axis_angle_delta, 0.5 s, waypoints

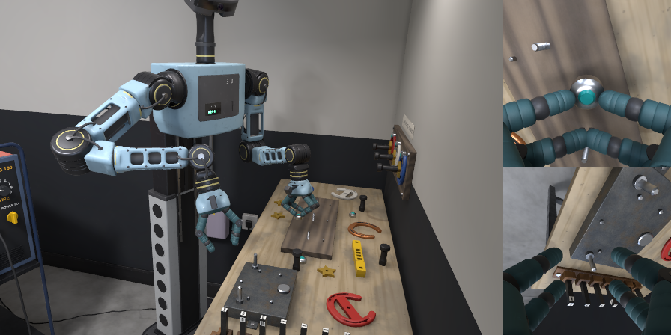R 391 -289 146, 38 -6 -92, 60 77 20, 44, tips 19 -30 131, 19 30 131, -19 30 131, -19 -30 131. L 379 129 63, 18 -6 -98, -98 -6 -18, 17, tips 19 16 109, 19 -17 109, -19 -5 107, -19 5 107. Base. Camera 947 -898 609, -58 75 -30, 79 62 3

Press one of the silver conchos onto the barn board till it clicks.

right position: 0.1 0.0 -0.1; rotation: -0.41 0.91 0.02 0.1; thumb: 0.0 0.0 0.0; index: 0.0 0.0 0.0; middle: 0.0 0.0 0.0; ring: 0.0 0.0 0.0
left position: 9.8 -0.5 -1.8; rotation: 0.29 0.59 -0.76 16.6; gripper: 0.2; thumb: 0.0 -1.1 -0.7; index: 0.0 1.6 -1.2; middle: 0.0 1.2 -1.0; ring: 0.0 -1.2 -1.0
base: 0.0 0.0 0.0
